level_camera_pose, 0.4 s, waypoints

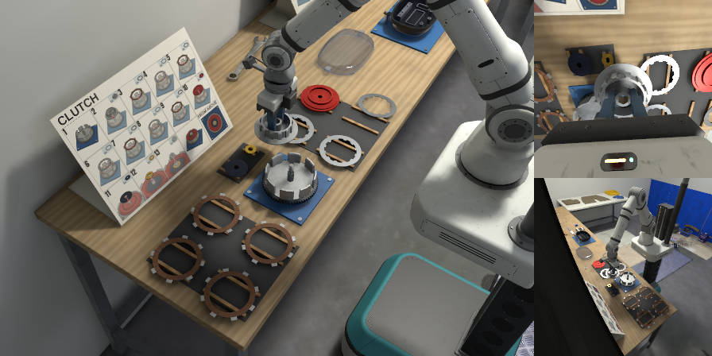R 41 1006 1005, -1 100 0, 54 1 84, 25. Base. Camera 1118, 1 77 63, 100 -2 0
R510752501499600500554501584025 B500500500

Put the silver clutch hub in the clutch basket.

R520748471499600499553501585000
